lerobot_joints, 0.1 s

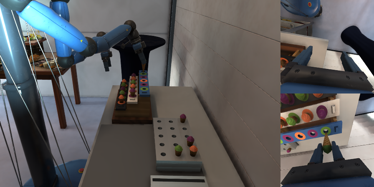R joints -50 44 64 -18 -94 47, 544 241 262, 39 0 -92, 0 100 -1, 31. L joints 53 -9 124 7 -109 -51, 283 443 147, 15 0 -99, 0 100 1, 94. Torso joints 831. Base. Camera 531 -1005 638, 0 90 -44, 100 1 1
{"right_j1.pos": -50.5, "right_j2.pos": 44.3, "right_j3.pos": 64.4, "right_j4.pos": -17.7, "right_j5.pos": -93.6, "right_j6.pos": 46.7, "right_grip.pos": 33, "left_j1.pos": 53.0, "left_j2.pos": -9.4, "left_j3.pos": 123.7, "left_j4.pos": 6.9, "left_j5.pos": -108.9, "left_j6.pos": -50.5, "left_grip.pos": 100, "t1.pos": 831.4, "forward.pos": 0.0, "left.pos": 0.0, "turn_left.pos": 0.0}

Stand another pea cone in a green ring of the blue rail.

{"right_j1.pos": -50.4, "right_j2.pos": 43.9, "right_j3.pos": 64.0, "right_j4.pos": -17.6, "right_j5.pos": -92.9, "right_j6.pos": 46.9, "right_grip.pos": 32, "left_j1.pos": 53.0, "left_j2.pos": -9.4, "left_j3.pos": 123.7, "left_j4.pos": 6.9, "left_j5.pos": -108.9, "left_j6.pos": -50.5, "left_grip.pos": 100, "t1.pos": 831.4, "forward.pos": 0.0, "left.pos": 0.2, "turn_left.pos": 0.0}
